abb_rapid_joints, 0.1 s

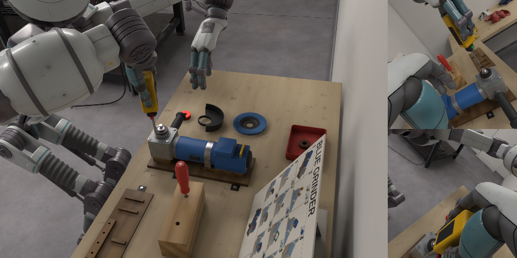R joints 3 118 55 113 150 -78 -61, 544 -234 275, 1 0 -100, -24 97 -1, 35, tips 17 30 152, 34 84 154, 9 87 154. L joints 137 40 -81 106 124 -58 -27, 651 -51 222, -1 -20 -98, 2 98 -20, 86, tips 21 -5 154, 34 -111 155, 9 -111 155. Torso joints 274. Base. Camera 908 -952 817, -25 72 -65, 96 25 -9
T_ROB_R: MoveAbsJ [3.0,117.7,55.3,112.6,149.6,-77.8,-61.2], vmax, fine, tool0;
T_ROB_R: g_MoveTo 35.0;
T_ROB_R: Set_thumb [16.6,29.9,152.5];
T_ROB_R: Set_index [34.0,83.6,154.5];
T_ROB_R: Set_middle [8.8,86.9,154.5];
T_ROB_L: MoveAbsJ [137.5,39.9,-81.4,105.6,123.5,-58.2,-27.0], vmax, fine, tool0;
T_ROB_L: g_MoveTo 85.7;
T_ROB_L: Set_thumb [21.3,-5.0,153.5];
T_ROB_L: Set_index [33.6,-111.3,154.8];
T_ROB_L: Set_middle [9.1,-110.9,154.6];
Set_torso [274.2];
Set_base [0.0,0.0,0.0];

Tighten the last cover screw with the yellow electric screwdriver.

T_ROB_R: MoveAbsJ [3.5,118.6,54.1,111.6,148.0,-74.6,-56.8], vmax, fine, tool0;
T_ROB_R: g_MoveTo 20.0;
T_ROB_R: Set_thumb [25.0,74.2,135.4];
T_ROB_R: Set_index [30.9,63.0,147.3];
T_ROB_R: Set_middle [7.5,63.9,145.7];
T_ROB_L: g_MoveTo 85.4;
T_ROB_L: Set_thumb [21.4,-4.6,153.6];
T_ROB_L: Set_index [33.6,-111.3,155.1];
T_ROB_L: Set_middle [8.7,-110.6,154.6];
Set_base [0.0,0.2,0.0];
